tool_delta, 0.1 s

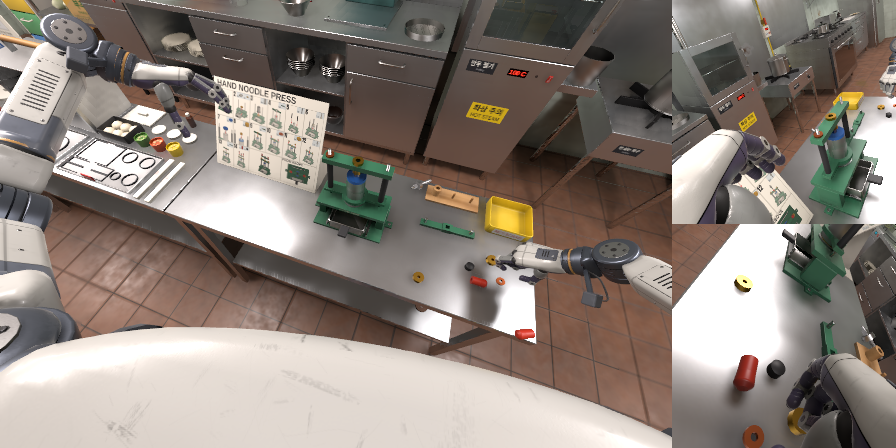R 486 680 261, 0 100 0, -82 0 57, 21, tips 16 22 107, 17 71 108, 6 44 74, -10 40 66, -22 39 60. L -290 360 500, 39 90 -21, -84 26 -47, 90, tips 15 6 124, 20 -99 125, 4 -99 125, -12 -99 121, -28 -99 105. Base. Head 9 58. Camera 1504, 0 85 53, 100 0 0

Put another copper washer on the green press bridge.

R500500528500500500501i500500500m500500500r500500500l500500500 L500500500500500500501t500500500i500499500m500501500l500501500 B500500500 E500500
